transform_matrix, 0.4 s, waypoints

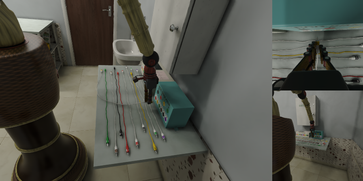R 650 -287 59, 13 -5 -99, -33 -94 0, 11. Base. Camera 207 -769 604, 46 66 -60, 86 -50 11
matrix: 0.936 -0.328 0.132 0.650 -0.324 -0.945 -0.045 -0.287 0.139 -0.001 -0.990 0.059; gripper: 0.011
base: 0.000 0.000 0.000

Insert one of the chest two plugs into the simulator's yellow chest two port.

matrix: 0.940 -0.316 0.131 0.657 -0.313 -0.949 -0.042 -0.291 0.137 -0.002 -0.991 0.062; gripper: 0.000
